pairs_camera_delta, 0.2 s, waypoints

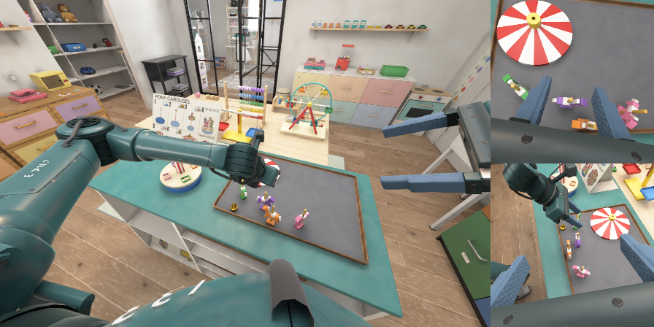R 239 -16 266, -65 12 75, 46 -72 52, 110. L 63 39 520, 34 21 92, 84 36 -40, 50. Base. Camera 562, 0 -75 -66

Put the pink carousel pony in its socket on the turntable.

R: position x=+0 y=+0 z=+0 | L: position x=+25 y=+19 z=-17 rotation rx=-0.5 ry=+6.8 rz=+6.0 | base forward=+0 left=+0 turn_left=+0.0
